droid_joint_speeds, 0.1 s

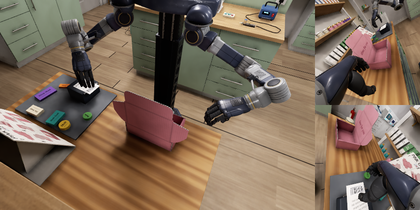R joints 52 60 -54 107 72 -93 -10, 462 -176 1016, 0 0 -100, 66 75 0, 70, tips 15 4 124, 21 89 126, 4 89 125, -12 89 121, -27 92 108. L joints 84 72 -61 71 114 -97 -71, 427 432 1023, 12 -23 -96, -46 85 -26, 58, tips 15 -10 125, 21 -83 125, 4 -84 125, -13 -84 121, -28 -86 109. Torso joints 567. Base. Camera 968 406 1609, -63 -27 -73, -43 90 4

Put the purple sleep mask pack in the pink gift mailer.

[0.07, -0.11, -0.06, -0.05, -0.04, 0.05, -0.19, 0.26, 0.000, -0.010, 0.000, 0.000, 0.000, 0.000, 0.000, 0.000, 0.000, 0.000, 0.010, 0.000, 0.000, 0.000, 0.000, 0.00, 0.00, 0.00, 0.00, 0.00, 0.00, 0.01, 0.40, 0.000, 0.000, 0.000, 0.000, 0.000, 0.000, 0.000, 0.000, 0.000, 0.000, 0.000, 0.000, 0.000, 0.000, 0.000, -0.001, 0.000, 0.000, 0.00]
